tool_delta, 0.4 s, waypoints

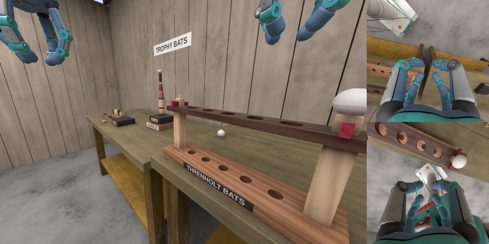R 126 -68 175, -1 100 0, 30 0 -95, 30, tips 0 -22 124, 21 0 123, 0 21 123, -22 0 123. L -249 -52 250, 0 100 3, -98 1 -22, 28, tips 0 20 123, 21 0 123, 0 -21 123, -21 0 123. Base. Head -12 15. Camera 238, 0 26 97, 100 0 0

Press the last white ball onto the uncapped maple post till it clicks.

R499500500499500500501t500499500i501500500m500501500r500500500 L500500500501500499501t500499500i500500500m500500500r500500500 B519493624
